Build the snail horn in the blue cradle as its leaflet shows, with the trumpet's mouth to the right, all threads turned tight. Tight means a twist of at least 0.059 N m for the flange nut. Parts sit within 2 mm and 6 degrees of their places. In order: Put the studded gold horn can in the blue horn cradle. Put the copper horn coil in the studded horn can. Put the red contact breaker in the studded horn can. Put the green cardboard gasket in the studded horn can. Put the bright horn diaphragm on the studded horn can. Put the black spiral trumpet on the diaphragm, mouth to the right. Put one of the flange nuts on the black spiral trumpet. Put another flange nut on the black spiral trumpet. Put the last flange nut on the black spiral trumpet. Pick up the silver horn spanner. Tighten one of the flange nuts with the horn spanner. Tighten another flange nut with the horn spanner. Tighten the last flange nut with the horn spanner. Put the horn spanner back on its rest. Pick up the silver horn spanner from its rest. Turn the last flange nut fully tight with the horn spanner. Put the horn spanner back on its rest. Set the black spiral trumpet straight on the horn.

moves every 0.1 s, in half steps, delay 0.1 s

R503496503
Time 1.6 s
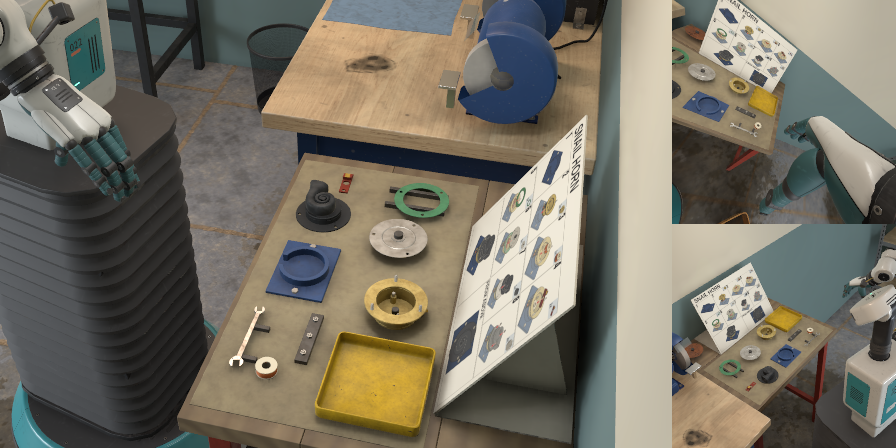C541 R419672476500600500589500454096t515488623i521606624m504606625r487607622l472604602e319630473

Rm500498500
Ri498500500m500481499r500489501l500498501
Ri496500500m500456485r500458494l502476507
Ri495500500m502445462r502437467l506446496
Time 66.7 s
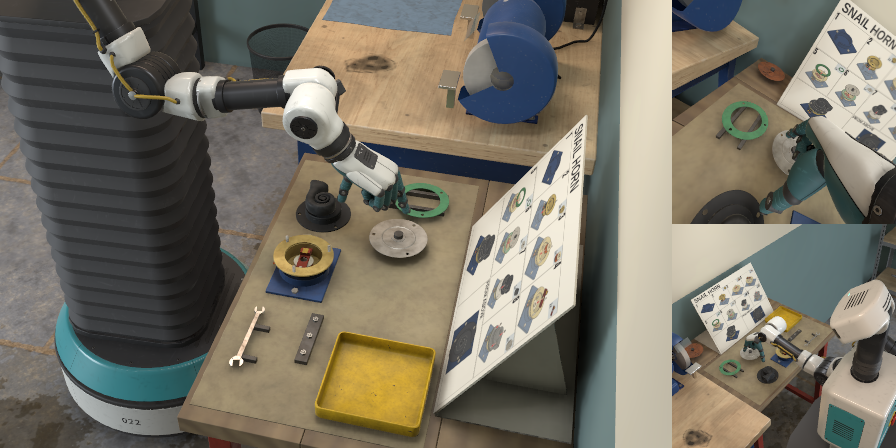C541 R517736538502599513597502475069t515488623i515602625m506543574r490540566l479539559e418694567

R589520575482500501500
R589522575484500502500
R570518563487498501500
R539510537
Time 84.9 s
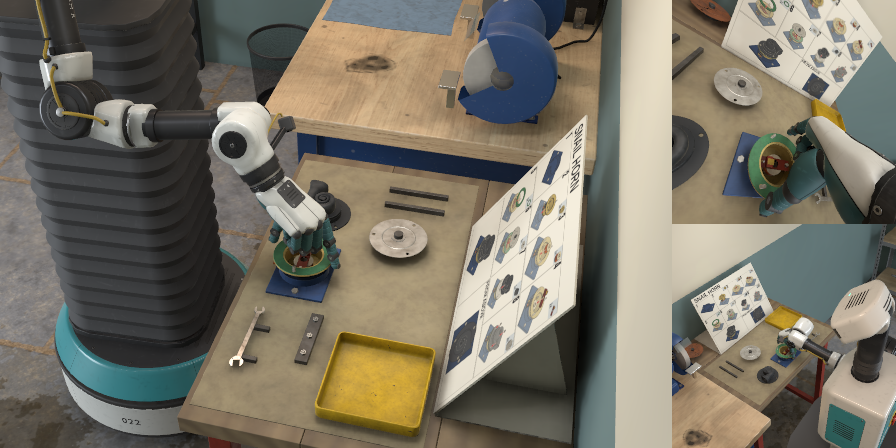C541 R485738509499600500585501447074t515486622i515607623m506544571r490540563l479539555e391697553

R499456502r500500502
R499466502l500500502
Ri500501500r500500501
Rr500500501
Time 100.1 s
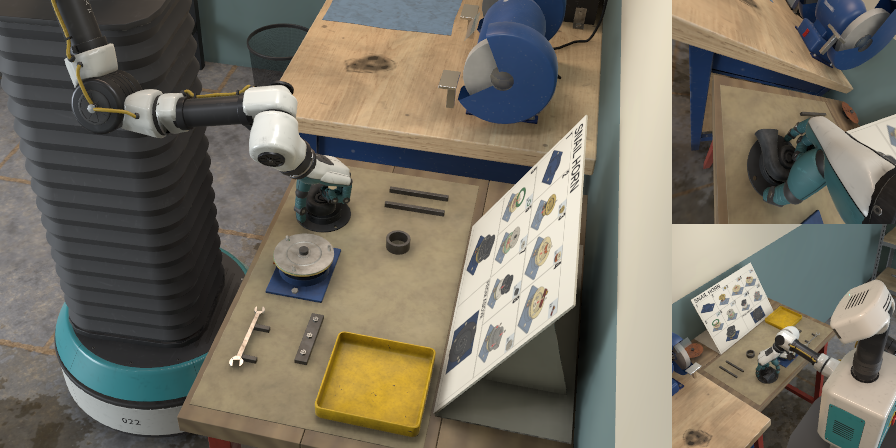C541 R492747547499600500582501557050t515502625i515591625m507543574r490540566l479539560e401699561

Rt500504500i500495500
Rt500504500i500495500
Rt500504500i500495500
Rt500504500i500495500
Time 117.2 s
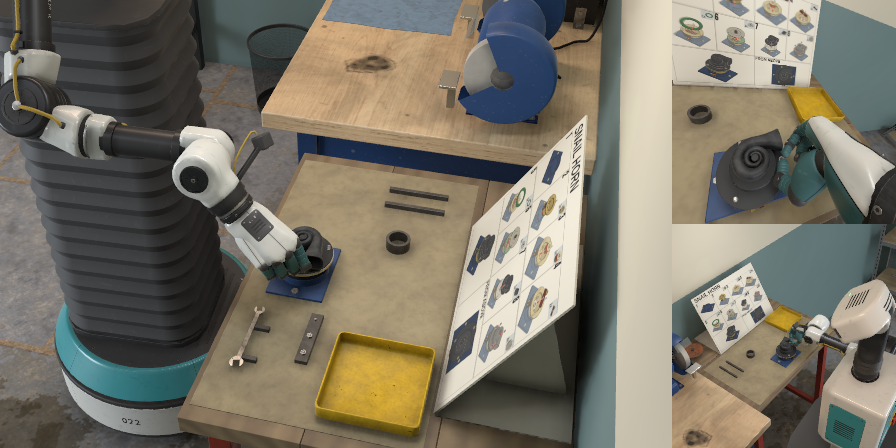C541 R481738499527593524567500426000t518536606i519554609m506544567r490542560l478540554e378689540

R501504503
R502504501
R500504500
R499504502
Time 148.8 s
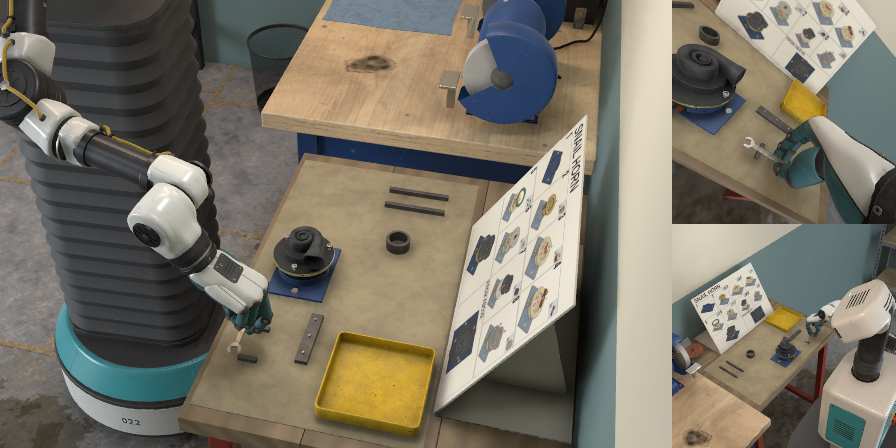C541 R464740470499600500597501475003t515536624i523554626m507555625r490541557l478541551e381675527

R496488531500538500500
R498486542501550498500
R497486544501552498500
R498486542501554498500
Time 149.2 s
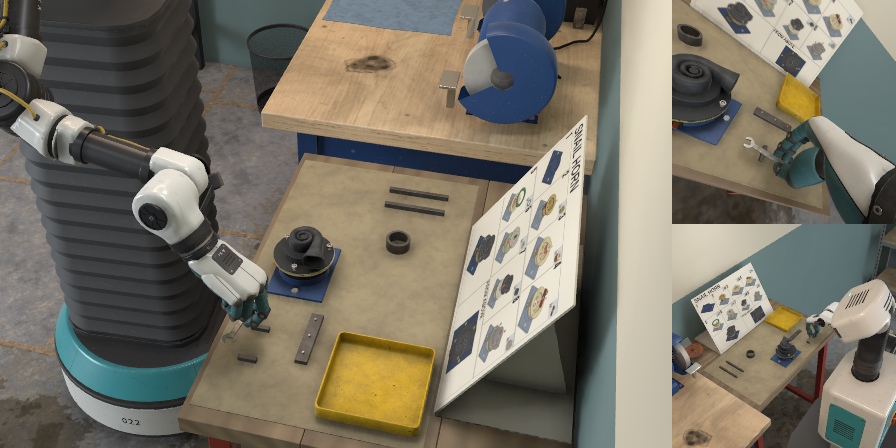C541 R463738475500600500588500452003t515536624i523554626m507555625r490543556l478541551e374678529

R499486540501554498500
R499488540499554497500
R499488540501554498500
R498488542501554498500
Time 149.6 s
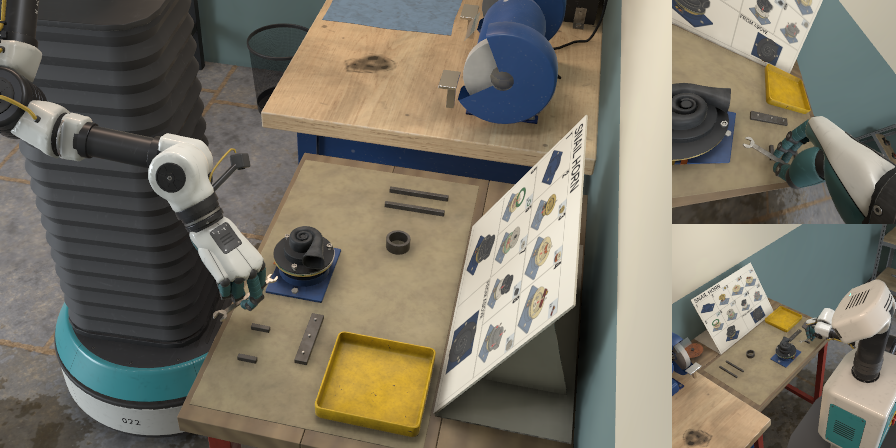C541 R463737482501600500570499428003t515536624i523554626m507555625r490543556l478541551e372682533

R500488543501554498500
R500498543500554500500
R500506539500550500500
R500506526500534500500
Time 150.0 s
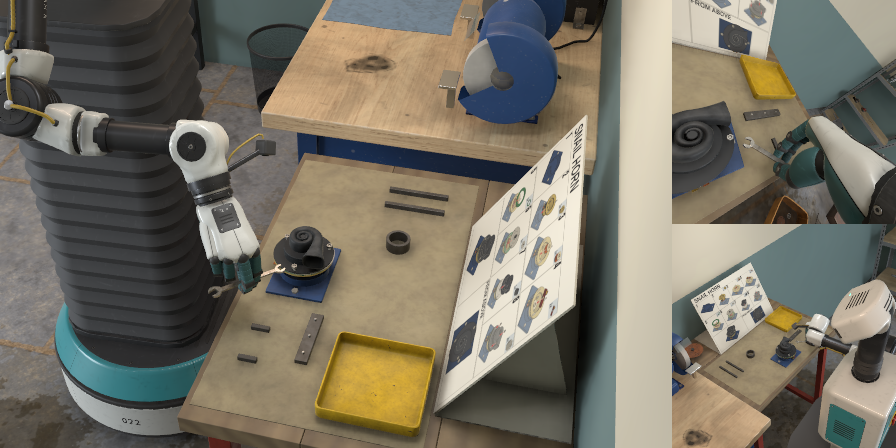C541 R463735489502600500540499408003t515536624i523554626m507555625r490543556l478541551e375690541

R499502513
hold
hold
hold
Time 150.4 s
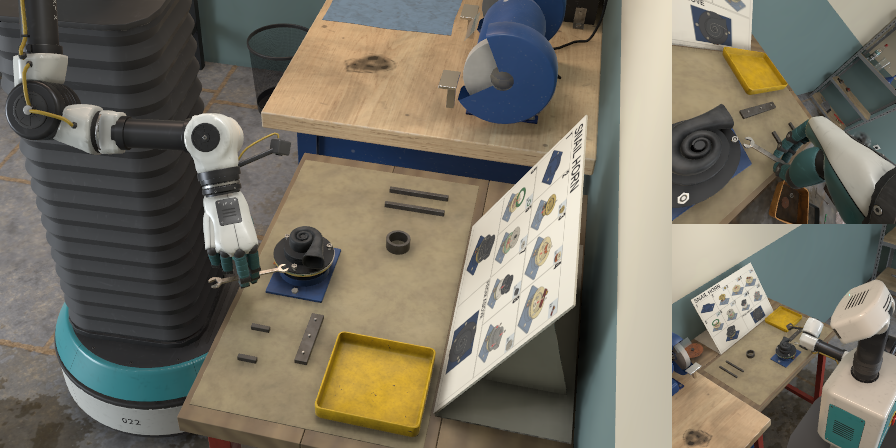C541 R463737492502600499526499403003t515536624i523554626m507555625r490543556l478541551e379694546

R503498503
R507500505
R509502506500502500500
R507502505
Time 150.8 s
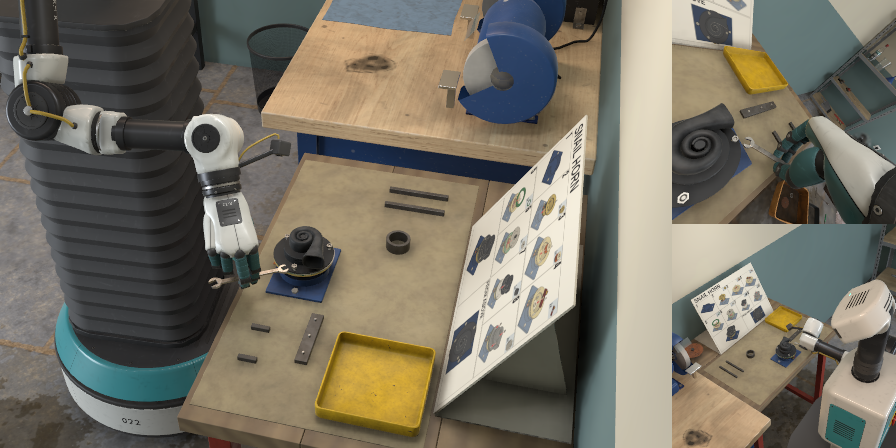C541 R463737493502600499526499403003t515536624i523554626m507555625r490543556l478541551e380694547

R505500504
hold
hold
hold
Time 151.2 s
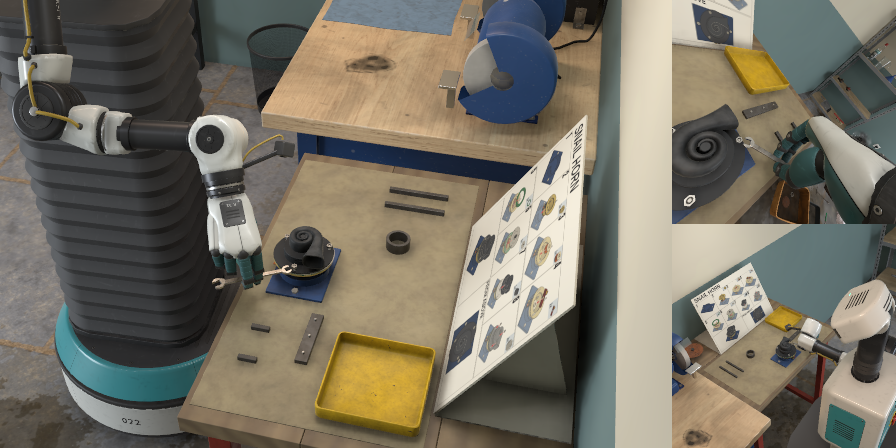C541 R464738493502600499525499403003t515536624i523554626m507555625r490543556l478541551e381695548

R505498504500498500500
R510498506
R513496510
R514496514500504500500
R507496525499528497500
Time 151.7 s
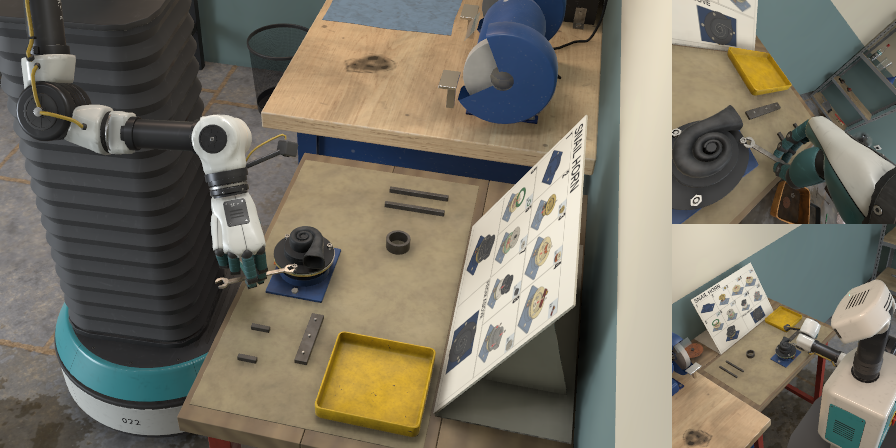C541 R466738494502600500525499403003t515536624i523554626m507555625r490543556l478541551e384696549

R499496534500556500500
R495498543500576500500
R501496546500582500500
R508498544500582500500
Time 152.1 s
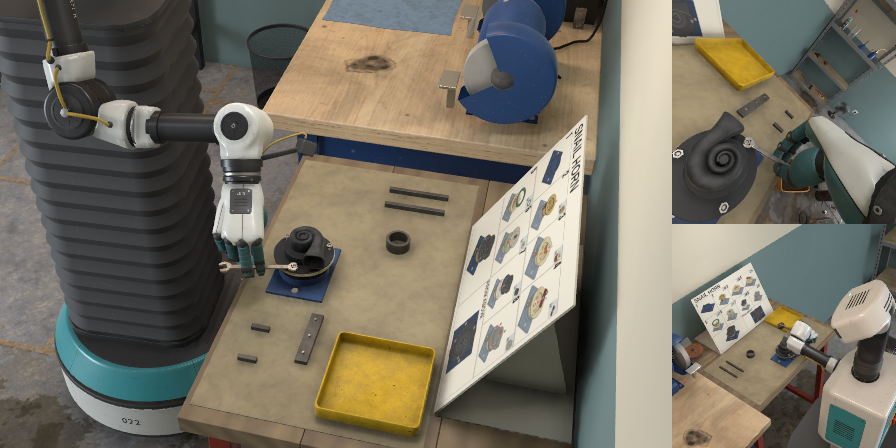C541 R466738500503600499490499400003t515536624i523554626m507555625r490543556l478541551e391699556

R511496541499574502500
R500496528499548502500
R483496510499510502500
R469498477500458500500
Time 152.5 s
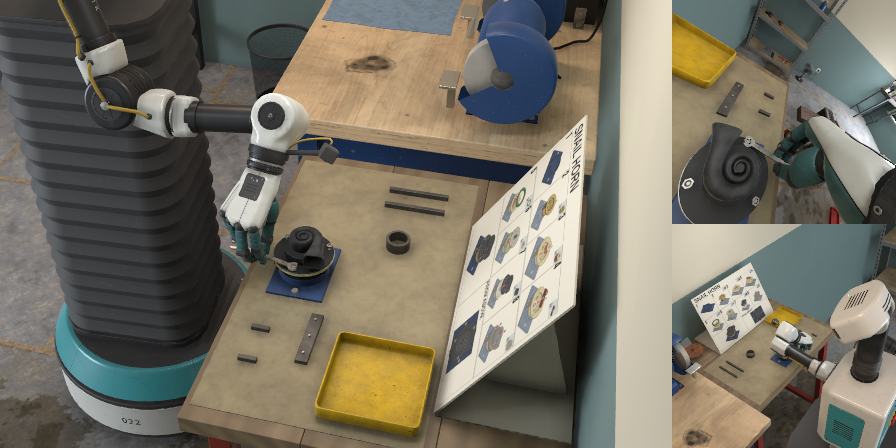C541 R466738506501600497452498412003t515536624i523554626m507555625r490543556l478541551e405699565

R469496449500416500500
R481496430500390500500
R501494427500384500500
R521494431500382500500
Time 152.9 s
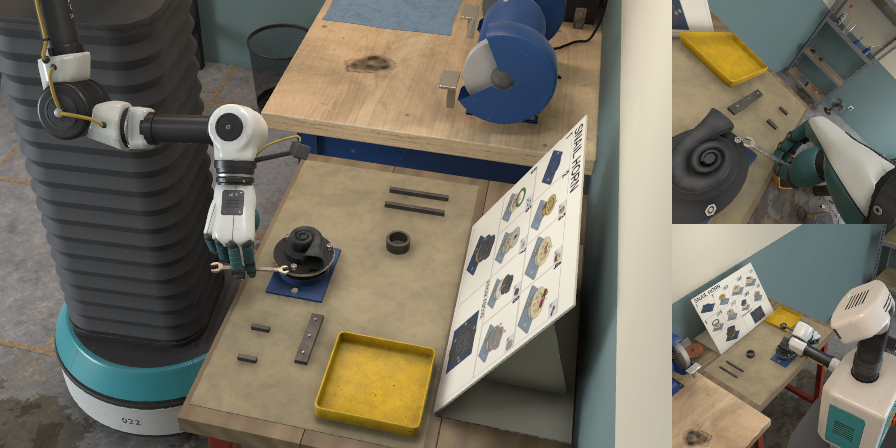C541 R462738497502600499502499400003t515536624i523554626m507555625r490543556l478541551e389699555

R534494436501384498500
R541494447499396497500
R542492459499410497500
R542492470499422497500
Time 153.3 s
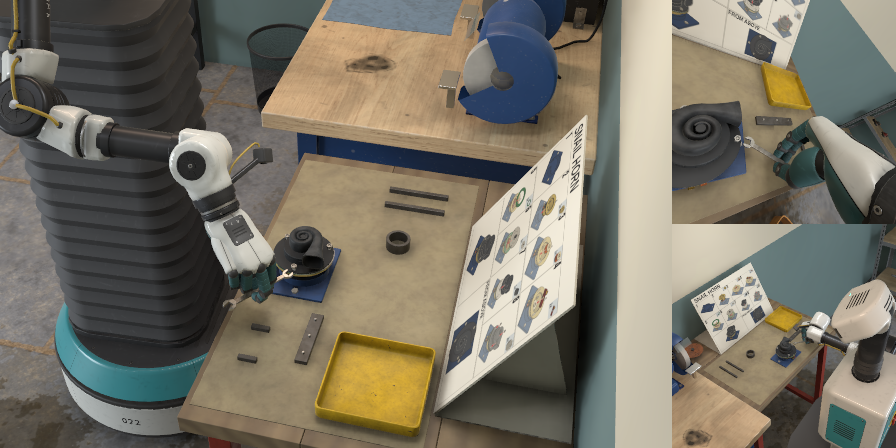C541 R468738485502600501567500426003t515536624i523554626m507555625r490543556l478541551e378688539

R544494477499426497500
R544496483499430497500
R545494486499430497500
R543494494500432500500
